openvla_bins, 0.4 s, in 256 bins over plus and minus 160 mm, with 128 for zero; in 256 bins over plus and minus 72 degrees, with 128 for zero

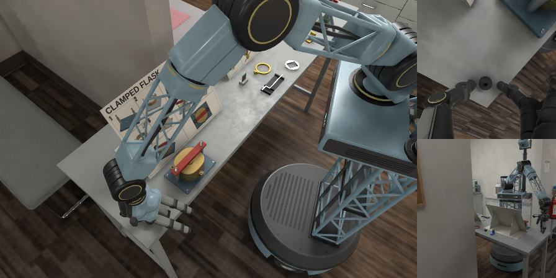R -186 250 913, 5 56 82, 99 6 -10, 44, tips 0 -35 176, 30 124 157, 0 32 178, -30 124 157. Base. Camera 924, 0 -56 -83

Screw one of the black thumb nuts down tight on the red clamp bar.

128 130 130 128 128 128 68 128 130 128 128 128 128 128 125 128 128 128 128 128 128 128
